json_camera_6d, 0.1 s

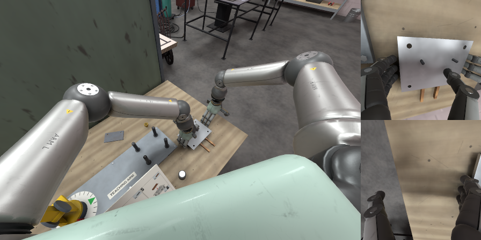R 211 -26 866, 6 51 86, -70 64 -33, 126, tips 0 -86 138, 23 85 140, 0 85 140, -23 85 140. L 58 98 766, 17 40 90, 68 -71 18, 100, tips 0 59 145, 23 -59 146, 0 -59 146, -23 -59 146. Base. Camera 709, 0 -56 -83
{"right": {"position": [0.211, -0.026, 0.866], "rotation": [0.714, 0.581, -0.392, -0.698, 0.638, -0.325], "gripper": 0.126, "thumb": [0.000, -0.086, 0.138], "index": [0.023, 0.085, 0.140], "middle": [0.000, 0.085, 0.140], "ring": [-0.023, 0.085, 0.140]}, "left": {"position": [0.058, 0.098, 0.766], "rotation": [-0.709, -0.585, 0.394, 0.684, -0.707, 0.179], "gripper": 0.100, "thumb": [0.000, 0.059, 0.145], "index": [0.023, -0.059, 0.146], "middle": [0.000, -0.059, 0.146], "ring": [-0.023, -0.059, 0.146]}, "base": [0.000, 0.000, 0.000]}

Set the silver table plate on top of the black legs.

{"right": {"position": [0.208, -0.023, 0.866], "rotation": [0.713, 0.582, -0.391, -0.698, 0.639, -0.324], "gripper": 0.126, "thumb": [0.000, -0.087, 0.138], "index": [0.023, 0.085, 0.140], "middle": [0.000, 0.084, 0.141], "ring": [-0.023, 0.085, 0.140]}, "left": {"position": [0.062, 0.095, 0.772], "rotation": [-0.708, -0.586, 0.394, 0.683, -0.710, 0.171], "gripper": 0.099, "thumb": [0.000, 0.059, 0.145], "index": [0.023, -0.058, 0.147], "middle": [0.000, -0.058, 0.146], "ring": [-0.023, -0.058, 0.147]}, "base": [0.000, 0.000, 0.000]}
